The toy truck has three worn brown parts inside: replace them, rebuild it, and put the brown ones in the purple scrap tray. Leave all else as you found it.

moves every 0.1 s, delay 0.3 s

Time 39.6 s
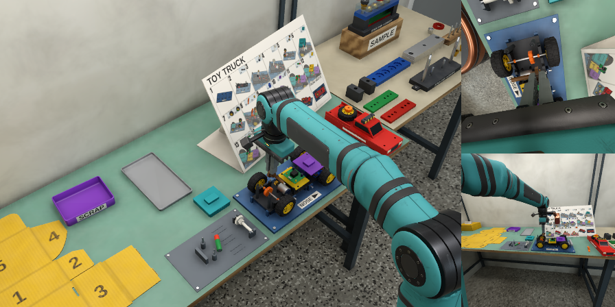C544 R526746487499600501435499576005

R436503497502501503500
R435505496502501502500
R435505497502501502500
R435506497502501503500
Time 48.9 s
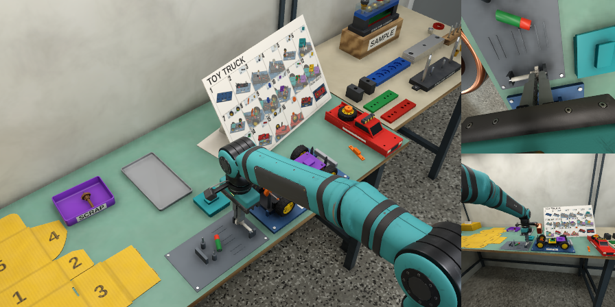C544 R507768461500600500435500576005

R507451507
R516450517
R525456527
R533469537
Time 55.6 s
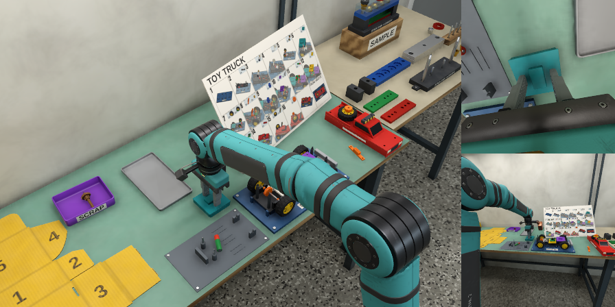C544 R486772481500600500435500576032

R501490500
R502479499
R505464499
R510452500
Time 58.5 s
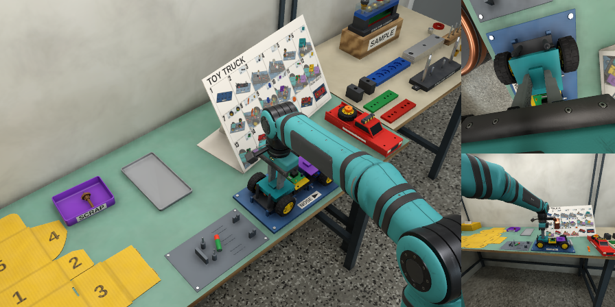C544 R533759483500600500435500576023

R500515500
R501513500
R501506500
R501498500
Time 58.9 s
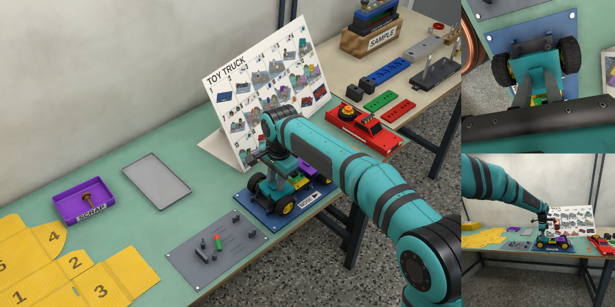C544 R532760483500600500435500576023

R501496499
hold
hold
hold
hold
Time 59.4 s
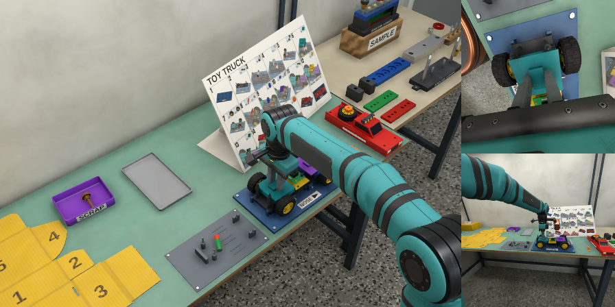C544 R532760483500600500435500576023

R501496500500500500513
hold
R500497499
hold
R500498499
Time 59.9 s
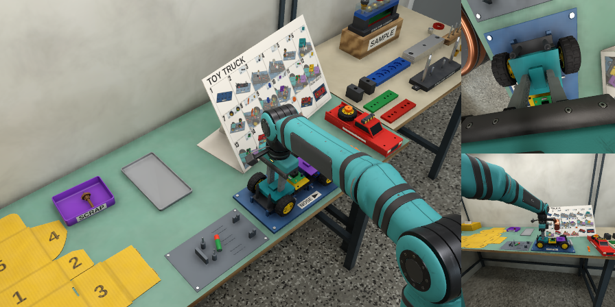C544 R533760483500600500435500576036

R501488499
R501478500
R504475502
R508481507500500500540
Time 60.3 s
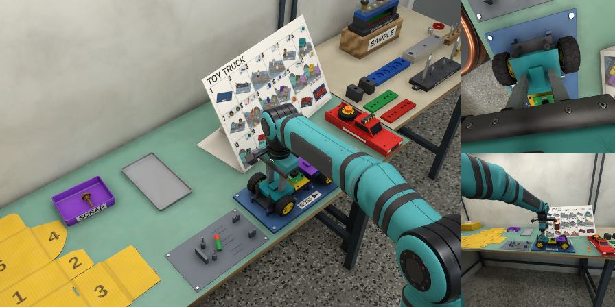C544 R533759483500600500435500576036

R519494516500500500540
R529504524500500500540
R533512527500500500540
R529516524501500500540
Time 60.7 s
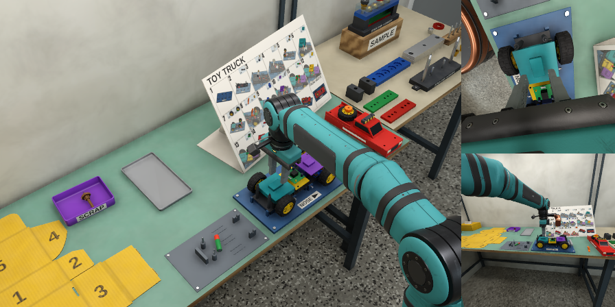C544 R535752486500600500435500576036

R518520515501500500540
R509522506501500500540
R502521500500500500527
R500518499
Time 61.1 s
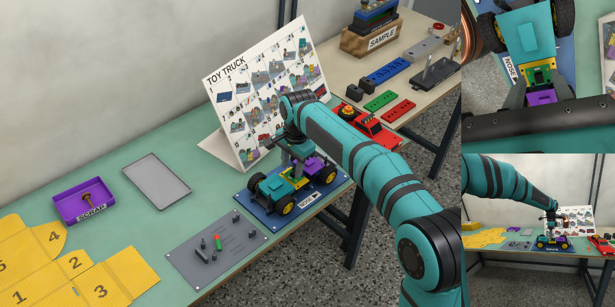C544 R546758495500600500435500576066

R500512499
hold
hold
hold
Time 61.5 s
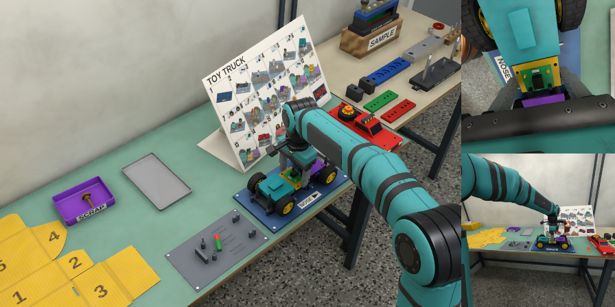C544 R546765495500600500435500576082

hold
hold
R500499499500500500472
hold
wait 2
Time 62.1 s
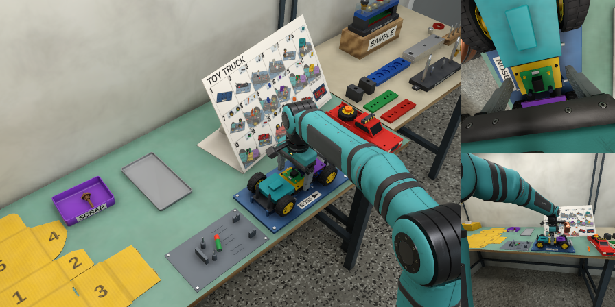C544 R547765495500600500435500576091

R500495499
R500489499
R500477499
R500467500
R505462508
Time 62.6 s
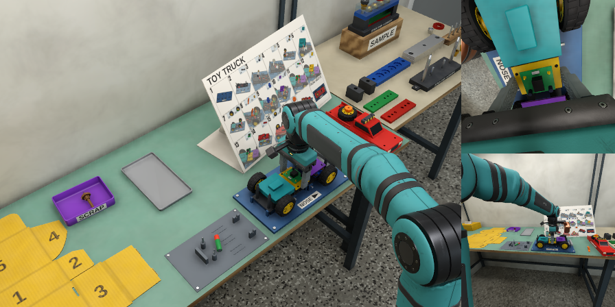C544 R547765495500600500435500576075

R512463523
R520472537
R525483547
R528492551
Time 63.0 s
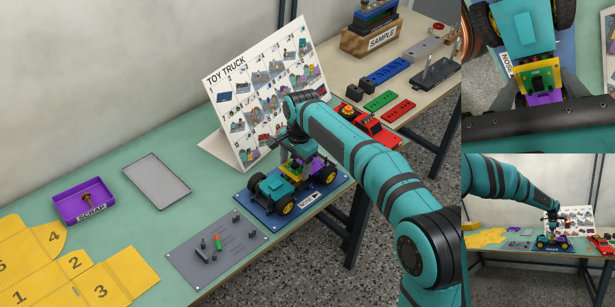C544 R548753497500600500435500576075

R529497553
R529502553
R529506553
R528514551
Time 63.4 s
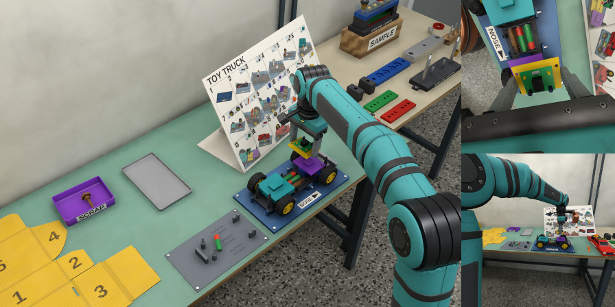C544 R555748512499600499435500576075

R526522548
R522533540501500500500
R517543532
R511546520
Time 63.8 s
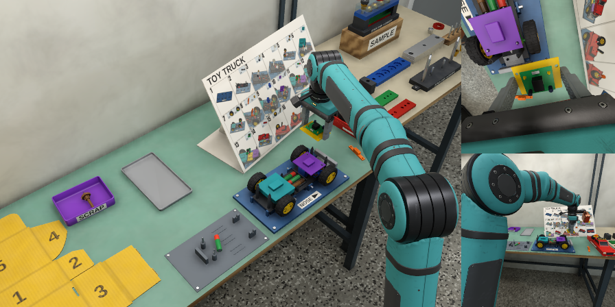C544 R566750532499600499435500576075

R506542511
R502533503
R500523500
R500514499
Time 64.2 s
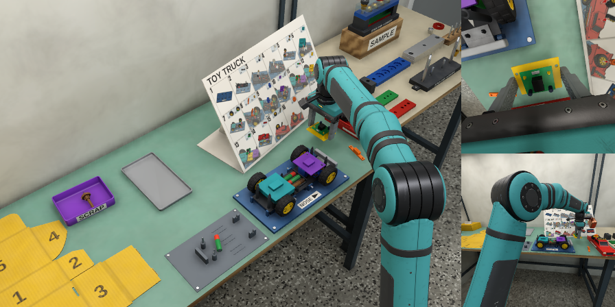C544 R573765545499600499435500576075

hold
R500501499
hold
hold
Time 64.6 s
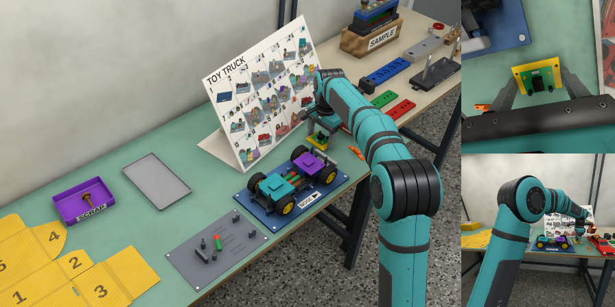C544 R574776546499600500435500576075

R499499499500500500513
hold
hold
hold
R500491499
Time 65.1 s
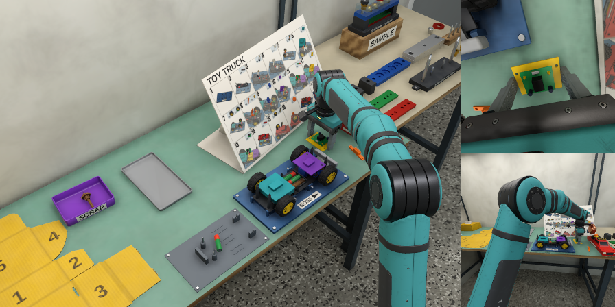C544 R574776546500600500435500576076

R500476499
R497458494
R493447486
R486446474501500500470
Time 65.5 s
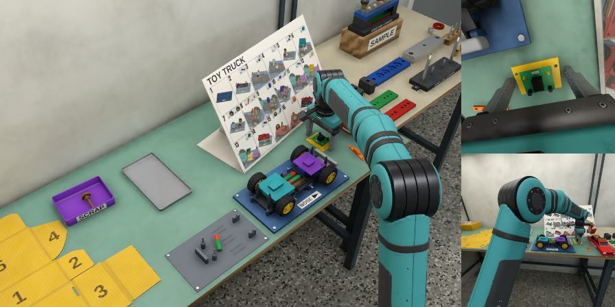C544 R574776546500600500435500576088

R480455461
R474467451
R471477445
R469485443
